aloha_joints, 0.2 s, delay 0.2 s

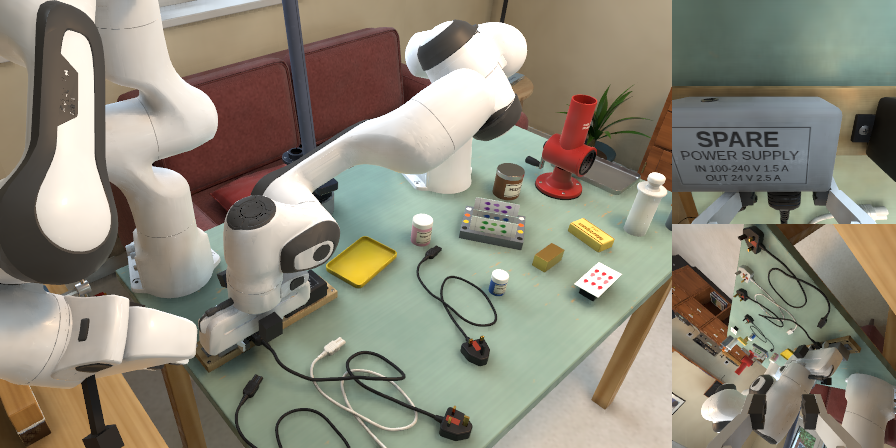R joints 5 4 -35 128 38 81 -190, 492 -477 219, -5 71 -71, -63 -57 -53, 29. L joints 30 69 52 80 -53 59 -81, 330 -300 0, -9 -1 -100, -15 99 0, 44. Camera 951 -528 735, -68 42 -60, 52 85 1
[0.517, 1.207, 0.912, 1.390, -0.921, 1.035, -1.414, 0.55, 0.079, 0.064, -0.607, 2.238, 0.668, 1.418, -3.314, 0.37]

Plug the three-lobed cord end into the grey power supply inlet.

[0.505, 1.185, 0.923, 1.398, -0.908, 1.051, -1.422, 0.56, 0.079, 0.063, -0.607, 2.238, 0.668, 1.418, -3.314, 0.37]
